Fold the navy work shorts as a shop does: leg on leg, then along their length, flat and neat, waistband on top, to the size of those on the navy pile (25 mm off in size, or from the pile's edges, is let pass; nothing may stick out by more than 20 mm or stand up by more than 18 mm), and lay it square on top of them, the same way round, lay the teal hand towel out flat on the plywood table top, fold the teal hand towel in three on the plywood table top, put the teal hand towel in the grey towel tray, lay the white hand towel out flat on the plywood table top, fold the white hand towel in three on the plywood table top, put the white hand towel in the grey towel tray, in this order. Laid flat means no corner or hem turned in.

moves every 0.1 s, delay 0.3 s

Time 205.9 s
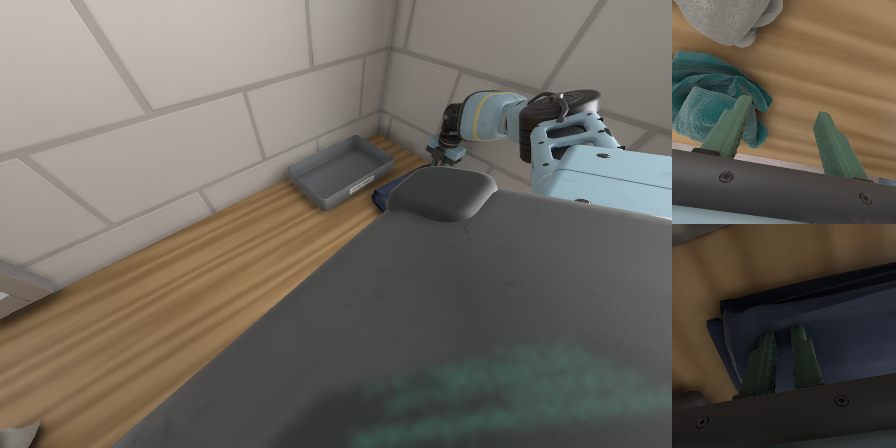C552 R592636413500600501559500419015e596551341 L391599210500600500577500564059e396544133 E455552

R497503504500500500514
R496503504
R496503505500500500509
R497503505500500500500
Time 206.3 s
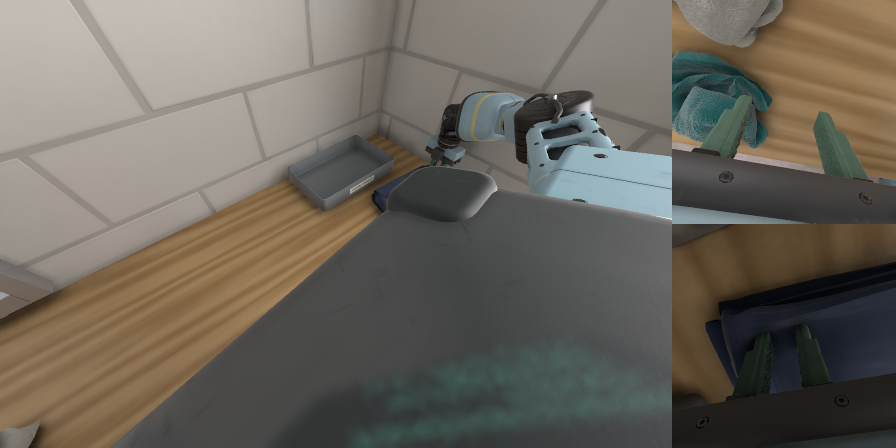C552 R592637413500600500558500418023e595552342 L391599210500600500577500564059e396544133 E455552

R496504505500500500509
R496503505
R496503505500500500509
R496504505
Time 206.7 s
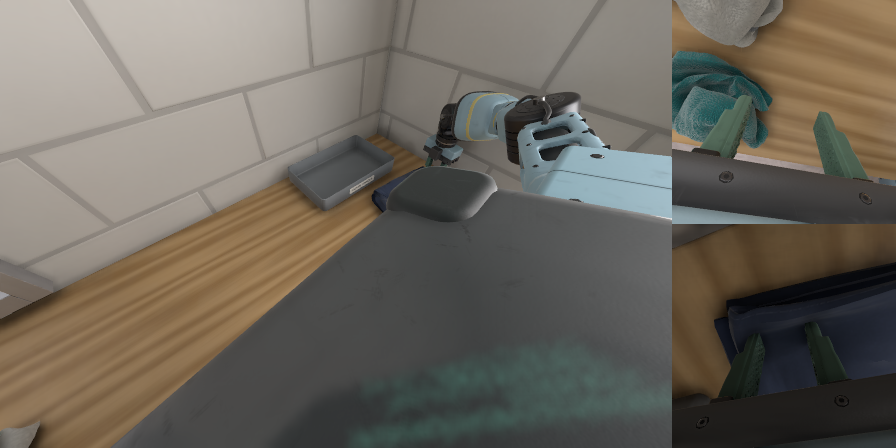C552 R591637415500600500558500419039e592553343 L391599210500600500577500564059e396544133 E455552

R496504505500499500509
R496503505
R497504504
R498504502
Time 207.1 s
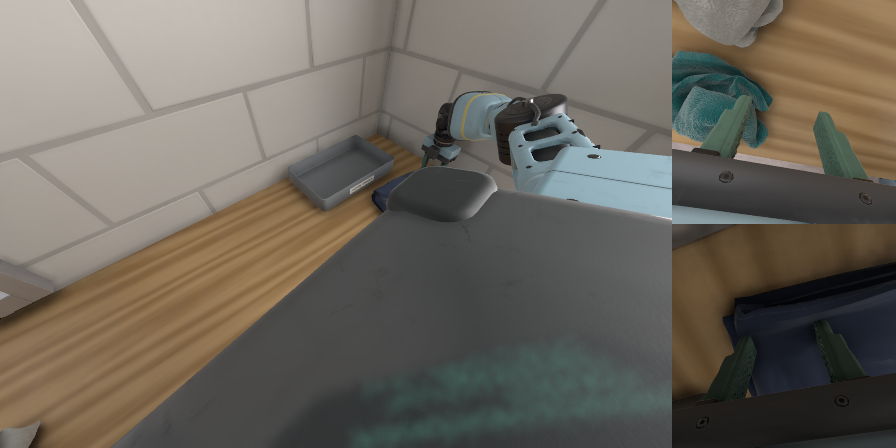C552 R590637417501600500558499418056e589554345 L391599210500600500577500564059e396544133 E455552

hold
hold
R499504501
hold
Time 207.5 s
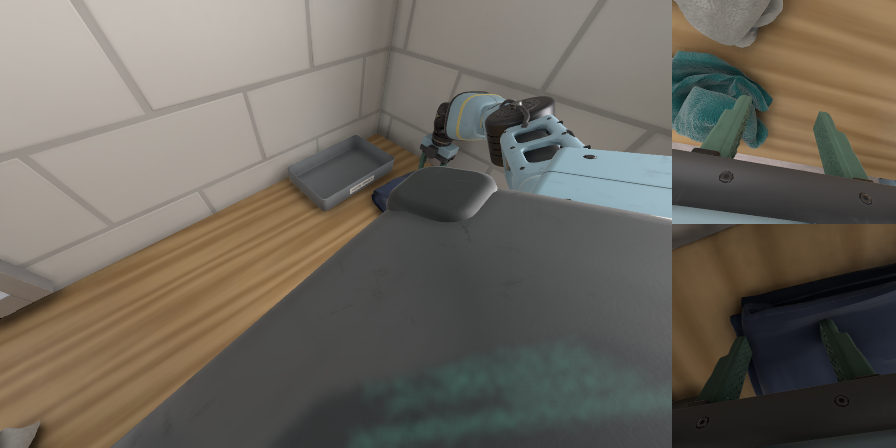C552 R589638418501600500558499419065e586555346 L391599210500600500577500564059e396544133 E455552

R498504501
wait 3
R499495501
R499488500
R499481499501500501500
R499476498501500501495
R501479497
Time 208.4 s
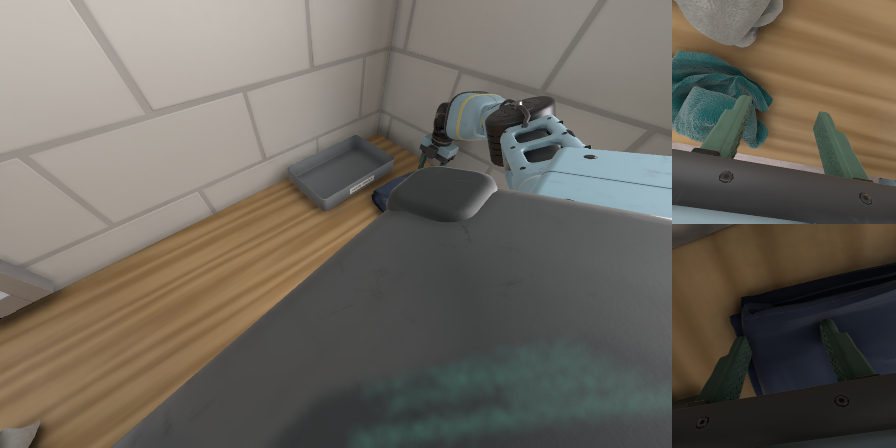C552 R589637418501600500558499419065e587555346 L391599210500600500577500564059e396544133 E455552

R502487496500500500492
R504493493
R506495491500500501492
R510495487
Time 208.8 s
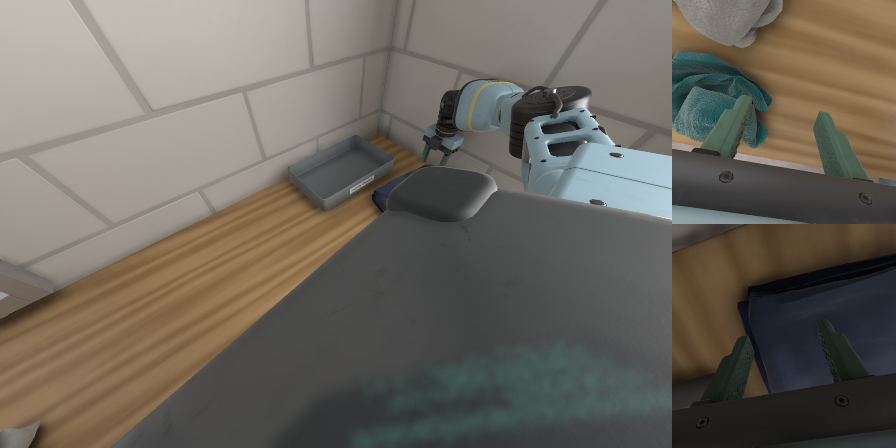C552 R589628417500600501559501419060e593550343 L391599210500600500577500564059e396544133 E455552

R512495484500500500491
R514496481
R517497479499500500492
R520498476
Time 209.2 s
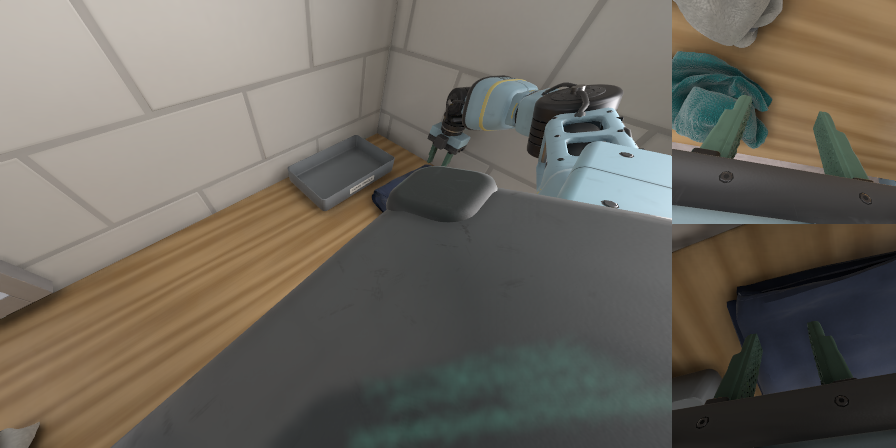C552 R591626414499600501558501419044e600548339 L391599210500600500577500564059e396544133 E455552

R522499474500500500492
R524499471500500500500
R524499471500500500496e525499472
R520499476
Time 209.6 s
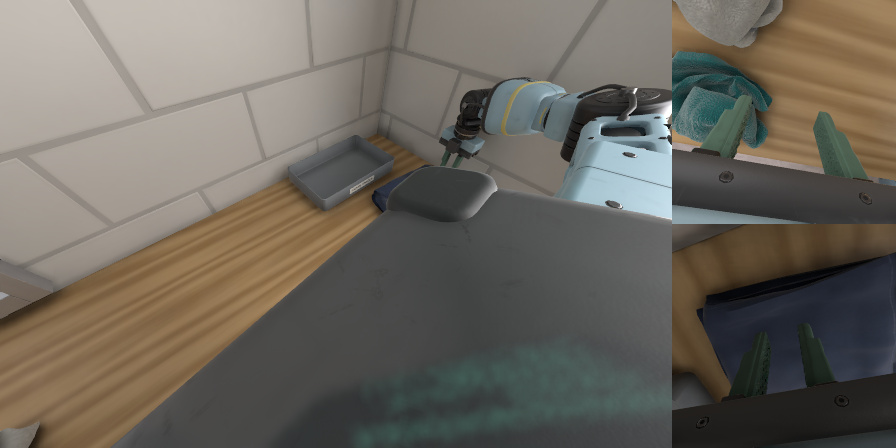C552 R599624404500600500558500419027e610546331 L391599210500600500577500564059e396544133 E455552

R514500482
R507500491
hold
hold
